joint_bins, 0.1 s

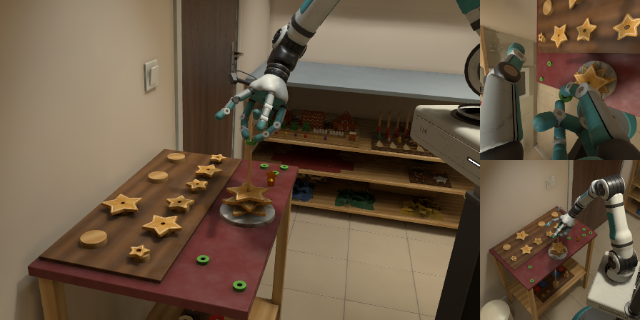R joints 44 28 116 -127 -53 -98, 503 -209 213, 42 49 -77, -85 -10 -52, 70, tips 0 -93 146, 15 -5 147, -13 -17 93, -9 12 146, -86 -28 147. Torso joints 793. Base. Camera 684 790 566, -14 -91 -38, -99 14 4

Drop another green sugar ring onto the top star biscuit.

128 132 128 130 130 125 90 128 128 128 128 128 128 128 128 128 128 128 128 128 128 128 128 128 128 128
